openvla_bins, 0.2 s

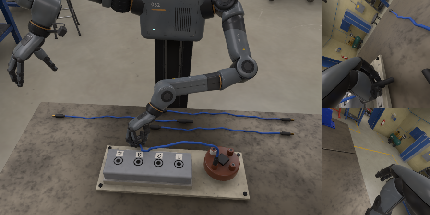R -409 -108 858, 0 70 71, -78 44 -44, 96, tips 17 -13 122, 29 106 123, 6 107 125, -18 107 121. L -85 135 1014, 4 92 39, 97 -13 22, 14, tips 16 -33 123, 25 -62 125, 6 -63 124, -13 -41 59. Base. Camera 856, 0 -71 -71

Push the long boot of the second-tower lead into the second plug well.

128 128 128 128 128 128 255 128 128 128 128 128 128 128 128 128 128 128 128 128 120 119 127 128 128 0 128 128 128 128 128 128 128 128 128 128 127 127 128 128 128
